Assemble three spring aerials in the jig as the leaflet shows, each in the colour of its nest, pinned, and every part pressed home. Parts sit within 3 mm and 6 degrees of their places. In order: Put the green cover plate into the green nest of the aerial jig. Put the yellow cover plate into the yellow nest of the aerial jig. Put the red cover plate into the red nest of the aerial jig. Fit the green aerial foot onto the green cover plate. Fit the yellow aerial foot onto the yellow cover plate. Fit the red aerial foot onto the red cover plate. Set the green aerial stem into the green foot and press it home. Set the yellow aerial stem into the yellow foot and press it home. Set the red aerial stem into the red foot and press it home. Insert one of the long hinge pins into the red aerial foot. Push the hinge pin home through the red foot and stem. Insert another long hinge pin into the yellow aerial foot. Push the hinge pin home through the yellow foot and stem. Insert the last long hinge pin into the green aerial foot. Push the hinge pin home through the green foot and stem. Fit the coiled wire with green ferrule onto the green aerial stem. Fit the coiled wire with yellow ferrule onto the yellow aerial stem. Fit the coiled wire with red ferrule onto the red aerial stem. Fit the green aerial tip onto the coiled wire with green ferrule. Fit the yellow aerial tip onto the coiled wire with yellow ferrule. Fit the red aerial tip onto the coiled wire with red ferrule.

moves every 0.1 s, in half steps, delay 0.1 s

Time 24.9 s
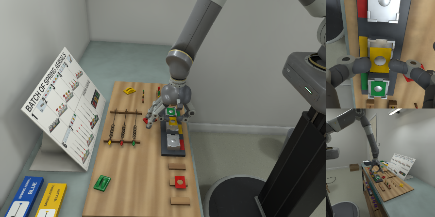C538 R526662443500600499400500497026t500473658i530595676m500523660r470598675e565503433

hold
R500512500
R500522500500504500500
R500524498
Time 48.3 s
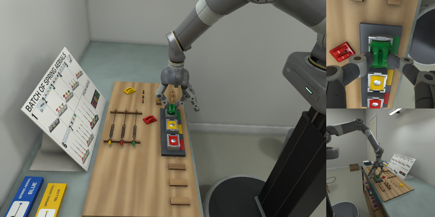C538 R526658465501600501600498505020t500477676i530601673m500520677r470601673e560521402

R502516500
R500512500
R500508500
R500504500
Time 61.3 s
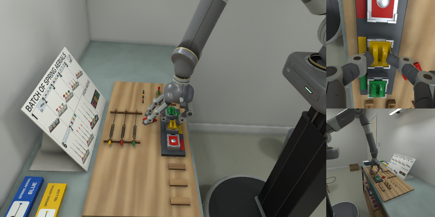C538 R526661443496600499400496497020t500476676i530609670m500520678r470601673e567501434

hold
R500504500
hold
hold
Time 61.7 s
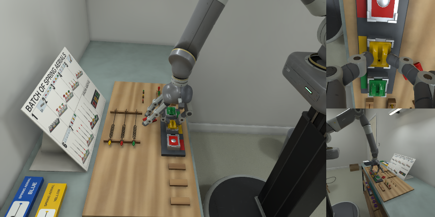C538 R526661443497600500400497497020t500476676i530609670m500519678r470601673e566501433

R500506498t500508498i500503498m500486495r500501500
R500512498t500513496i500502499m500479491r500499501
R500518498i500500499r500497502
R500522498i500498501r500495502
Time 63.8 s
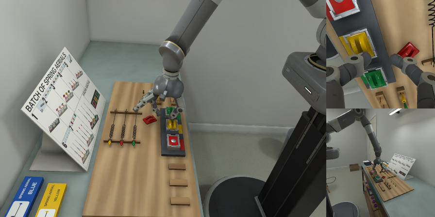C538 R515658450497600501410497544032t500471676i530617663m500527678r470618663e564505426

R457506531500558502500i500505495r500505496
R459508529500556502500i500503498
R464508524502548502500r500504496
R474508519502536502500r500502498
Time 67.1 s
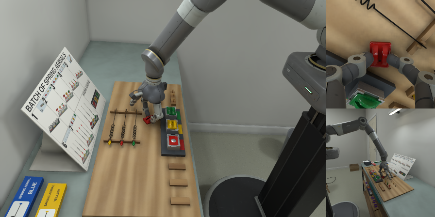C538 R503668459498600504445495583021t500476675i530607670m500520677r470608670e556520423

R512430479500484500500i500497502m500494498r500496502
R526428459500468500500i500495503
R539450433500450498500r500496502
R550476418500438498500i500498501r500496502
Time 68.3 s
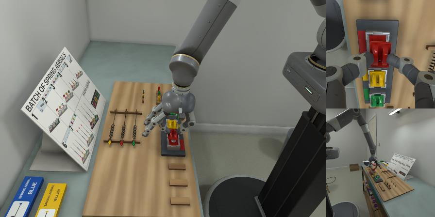C538 R526656420497600501400497497021t500476675i530601673m500520677r470600674e571498415

hold
hold
R498500500500500500500
hold
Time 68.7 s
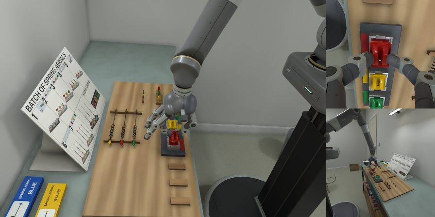C538 R526656420498600500400498497021t500476675i530601673m500520677r470600674e571498416

hold
R500502500
R502510500500502500500
R502520502
R500522502
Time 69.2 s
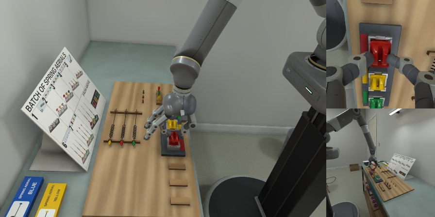C538 R527657420498600500400498497021t500476675i530601673m500520677r470600674e570499416

R500516500
R500510498
R500508498
hold
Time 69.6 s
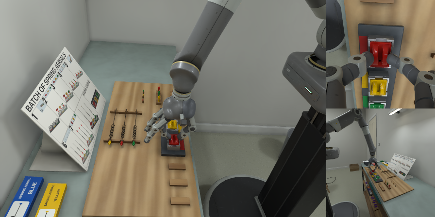C538 R527661420498600500400498498021t500476675i530601673m500520677r470600674e568501416

R500502500
hold
hold
R500506500t500506499m500492498r500501500
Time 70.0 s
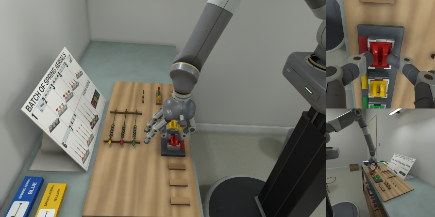C538 R526661420498600500400498498021t500476675i530601673m500520677r470600674e568501416

R500512500t500510497m500486495r500501499
R500518500t500513496i500498501m500482493r500498501
R500522500500502500500i500496502r500497501
R502522500i500495502r500496502
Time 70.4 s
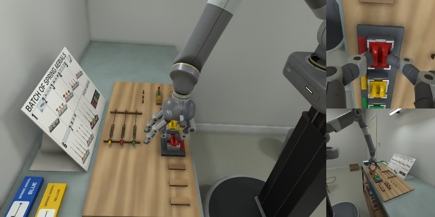C538 R526662420497600500400497498020t500476675i530599674m500520676r470599674e567502416

Ri500496502r500496502
hold
hold
R500512500t500507498m500491497
R500504500t500499500i500501499m500499500r500501499
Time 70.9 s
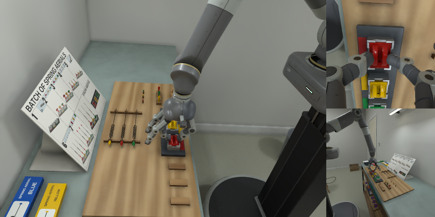C538 R526662420497600500400497498020t500477675i530596676m500520676r470596676e567502416

R500502500t500498500m500501500
Rt500497500m500503500
Rt500497500r500501500
hold
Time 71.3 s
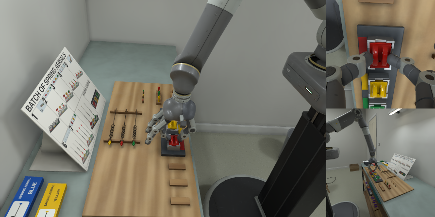C538 R527662420497600500400497498024t500475675i530596675m500522676r470597675e568502416

hold
Rt500498500m500501500
hold
Rt500490504i500504498m500510503r500504498
Rt500469508i500512494m500531507r500514492
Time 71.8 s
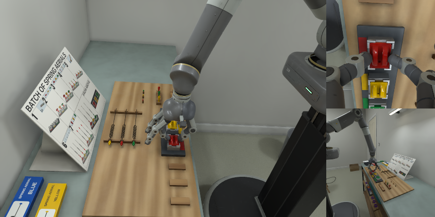C538 R526662420497600500400497498030t500471675i530597675m500525677r470598675e567502416

Rt500449505i500522487m500547505r500517490
Rt500444498m500555498r500516489
Rt500460494i500515489m500540495r500515488
Rt500476493i500509492m500522495r500512491
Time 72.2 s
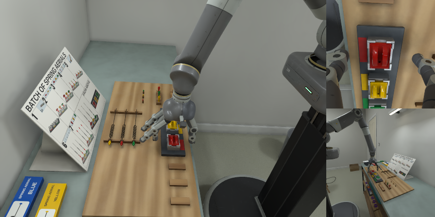C538 R526662420497600500400497498143t500417680i530619662m500583681r470617663e567502416

hold
Rt500495498
R500496502t500503499m500497499
R499476510t500512500m500488500
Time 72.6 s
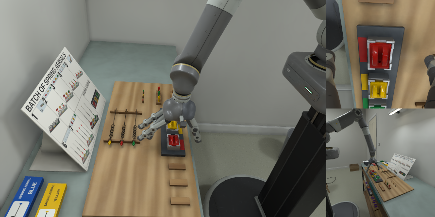C538 R526662420497600500400497498152t500408676i530624657m500589678r470625657e568502416

R495456527
R490466561t500510499m500489500
R486490594500500502500t500508499m500489499
R482504611t500507499m500489499
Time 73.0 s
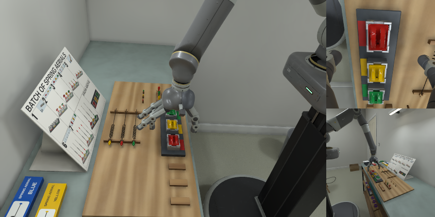C538 R524655433496600500400496498128t500422676i530624657m500574678r470625657e569498424

R482502611t500506500m500489500
R483500608500500502500t500507500m500487500e493512567
R483500608t500507500m500487500
R481500609500500502500t500508500m500488500
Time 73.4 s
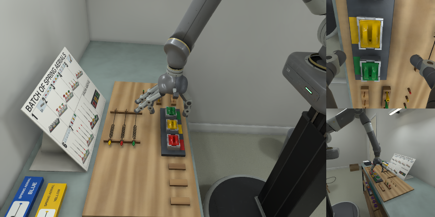C538 R520656457496600500400496498106t500429676i530624657m500559678r470625657e568500440

R480500611t500509500m500488500
R481502609500500502500t500509500m500488495
R481504607t500509500m500488490
R483506606t500510500m500487483
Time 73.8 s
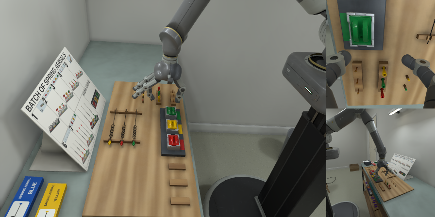C538 R515656481495600500400495498081t500439676i530624657m500543673r470625657e567505455

R485508600500500504500t500510500m500488487
R487506582t500510499m500489492
R490504559t500510495m500490498
R495502529t500512489m500494499
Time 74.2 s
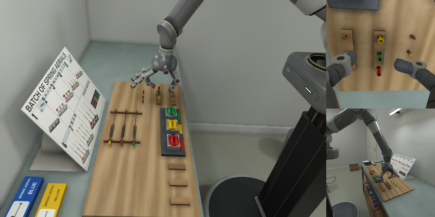C538 R512658499493600499400493498055t500450675i530624657m500529660r470625657e568510467

Rt500512485m500495500
R500500500t500513486m500495500
Rt500510491
Rt500508496
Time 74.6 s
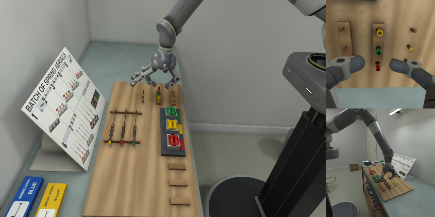C538 R512658500493600500400493498033t500466659i530624657m500523660r470625657e568511467

R500504500t500506499
R500512500t500505501
R500522500t500502501
R500526500t500503499i500499501m500496498r500498502
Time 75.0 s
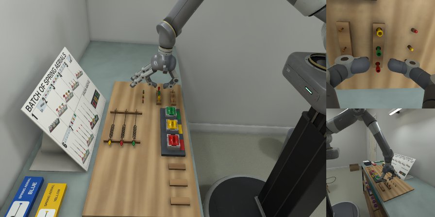C538 R512660500493600500400493498026t500472658i530624657m500521660r470625657e567513468

R498524500t500505500i500501500m500499500r500499500
R500524500t500503499i500500501m500496498r500499501
R502526500t500501500i500500501m500502501r500500499
R500524500t500502500i500499501r500504496
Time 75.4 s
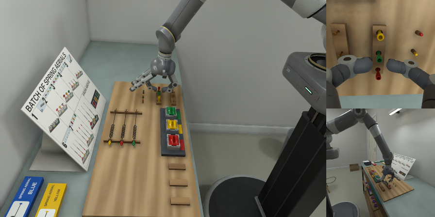C538 R512666500493600500400493498020t500475657i530625657m500519659r470622660e565517469

R500520500r500504497
R500510500i500501499r500503497
Rr500503497
R500500498
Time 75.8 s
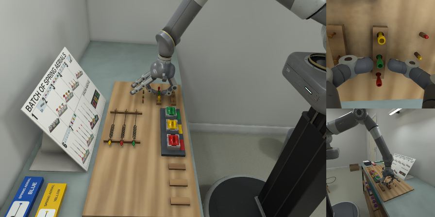C538 R512669500493600500400493498021t500477658i530623658m500521660r470624657e564519470

hold
Ri500502498
Rt500501500m500498500
Rt500505500m500495500
Ri500502498
Rm500495500
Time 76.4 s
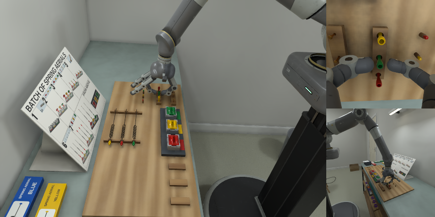C538 R512669500493600500400493498016t500479658i530623659m500518660r470625657e564519470

Rt500503500m500495500
Rt500503500m500495500
Rt500504500m500495500
Rt500499499m500499499
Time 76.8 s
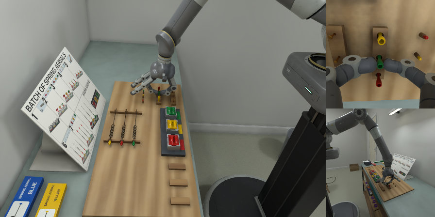C538 R512669500493600500400493498008t500482658i530622659m500513660r470625657e564519470

Rt500501498i500501499m500496497r500497502
Rt500503497i500497503m500492495r500493506
Rt500505497i500493506m500491495r500493506
Ri500491507r500492506
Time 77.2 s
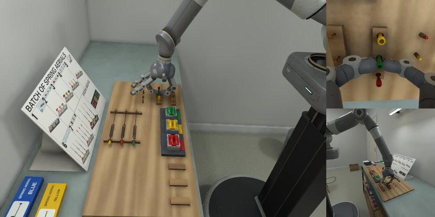C538 R512669500493600500400493498006t500482657i530620661m500512659r470621660e564519470

Rt500506498i500491507r500492506
Ri500493505r500492506
Ri500495503r500492505
Ri500497502r500492505
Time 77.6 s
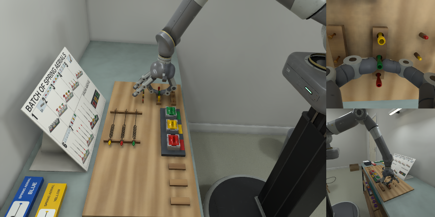C538 R512669500493600500400493498005t500483657i530610669m500512659r470611667e564519470

R500492500i500496502r500492505
R500480500i500495503m500492496r500492505
R500462500r500492504
R500446498i500495503r500494503
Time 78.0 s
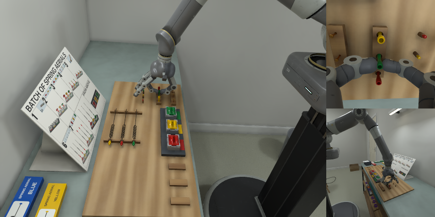C538 R512666500493600500400493498005t500483657i530605672m500512659r470602673e566515469

R505444475
R510450443r500496502
R513468416
R516486406
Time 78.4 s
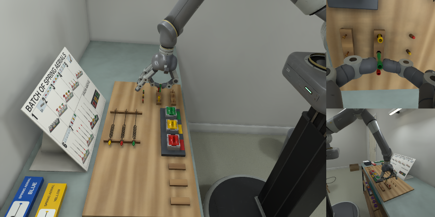C538 R513655492492600500400492498005t500483657i530601674m500512659r470596676e569505461

R516498404
R514500408
R514502422
R512502440
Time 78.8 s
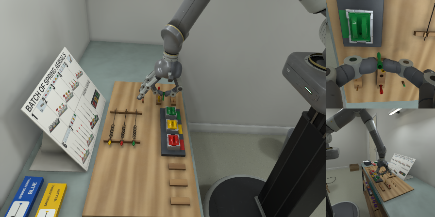C538 R517654471493600500400493498005t500483657i530601674m500512659r470595677e569500449

R507500467
R501500488
hold
hold
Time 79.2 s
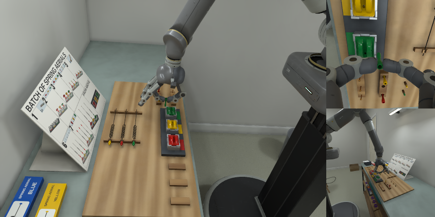C538 R518654465493600500400493498005t500483657i530601674m500512659r470595677e569499447

R514500500500500498500
R528500501498500496500e504494498
R532502503498500496500e504494502
R526506501e505496506
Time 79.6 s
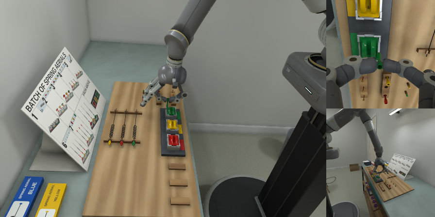C538 R522654465495600499400495498005t500483657i530601674m500512659r470595677e570498447

R516510500e501502506
R508514499e494508505
R502520500e490512505
R500522500e489516507
